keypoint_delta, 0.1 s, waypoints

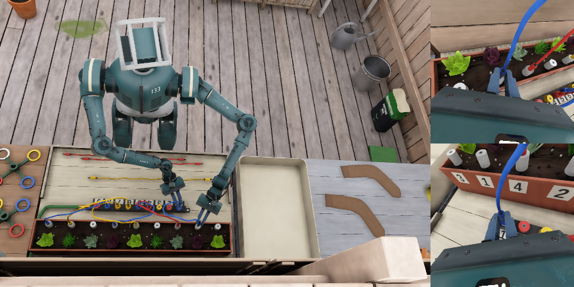R 88 1684 531, 39 63 -67, -86 0 -50, 12. L 185 1597 419, -35 62 -71, -90 0 44, 12. Base. Camera 1775, 14 88 46, 99 -16 0

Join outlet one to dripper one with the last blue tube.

R499506500491497492511497504 L501506502510498493488498504 B500500500
